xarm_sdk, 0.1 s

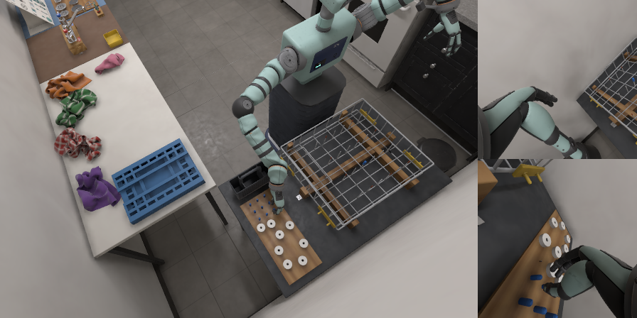R 509 -591 924, -8 -33 -94, 97 -26 0, 19, tips 13 23 105, 20 56 105, 5 55 105. L 437 150 1366, 0 0 -100, -100 0 0, 81, tips 13 10 103, 18 -89 104, 3 -90 105. Base. Camera 773 -806 2101, -42 16 -89, 52 85 -10
right.set_servo_cartesian([509.3, -590.8, 924.0, 179.7, 19.8, 75.1])
right.set_gripper_position(206)
right.move_thumb(13.2, 23.3, 104.7)
right.move_index(20.3, 55.5, 105.0)
right.move_middle(5.3, 55.3, 105.1)
left.set_servo_cartesian([437.5, 150.4, 1366.0, -179.9, 0.1, -89.9])
left.set_gripper_position(850)
left.move_thumb(12.7, 10.3, 103.3)
left.move_index(17.8, -89.0, 104.3)
left.move_middle(3.4, -89.5, 105.2)
base.move(0.0, 0.0, 0.0)

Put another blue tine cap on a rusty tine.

right.set_servo_cartesian([509.8, -589.3, 919.0, 179.7, 19.8, 75.1])
right.set_gripper_position(209)
right.move_thumb(13.7, 22.9, 104.6)
right.move_index(20.3, 55.6, 104.8)
right.move_middle(5.3, 55.0, 105.0)
left.set_servo_cartesian([437.4, 150.3, 1366.1, -179.9, 0.1, -89.9])
base.move(0.0, 0.1, 0.0)
